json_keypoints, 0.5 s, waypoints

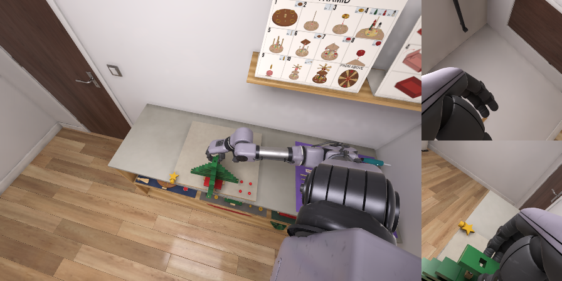R 359 -392 284, 0 8 -100, 96 27 2, 20, tips 14 28 124, 22 63 125, 5 63 125, -12 43 56, -28 40 51. L 478 295 495, 69 8 -72, -73 12 -68, 42, tips 15 -18 124, 23 -76 125, 5 -75 125, -13 -76 122, -34 -76 109. Base. Head -60 58. Camera 194 -60 1045, 27 -46 -84, -87 -50 0
{"right": {"points": [359.7, -401.2, 403.6, 339.9, -397.2, 283.7, 378.5, -386.5, 284.4], "thumb": [14.4, 28.1, 124.1], "index": [21.9, 62.8, 125.2], "middle": [5.0, 63.4, 125.5], "ring": [-11.8, 42.7, 55.5], "little": [-27.8, 40.2, 51.2]}, "left": {"points": [395.7, 285.1, 581.9, 455.3, 298.7, 474.0, 500.6, 290.9, 516.1], "thumb": [15.2, -18.1, 124.2], "index": [23.1, -75.6, 125.2], "middle": [5.0, -75.3, 125.1], "ring": [-13.4, -76.3, 121.8], "little": [-34.2, -76.5, 109.4]}, "base": [0.0, 0.0, 0.000], "head": [-1.051, 1.006]}

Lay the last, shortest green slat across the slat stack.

{"right": {"points": [359.4, -398.6, 395.4, 346.6, -394.2, 275.5, 371.0, -387.5, 275.8], "thumb": [18.2, 57.9, 113.1], "index": [20.9, 45.8, 119.1], "middle": [5.0, 50.0, 120.0], "ring": [-11.6, 42.3, 55.9], "little": [-27.4, 39.5, 50.8]}, "left": {"points": [395.7, 285.4, 582.2, 455.3, 299.0, 474.3, 500.5, 291.2, 516.3], "thumb": [15.3, -18.0, 124.2], "index": [22.9, -75.2, 125.2], "middle": [5.0, -74.8, 125.3], "ring": [-13.7, -76.0, 121.7], "little": [-34.4, -76.3, 109.5]}, "base": [0.0, 0.1, 0.000]}
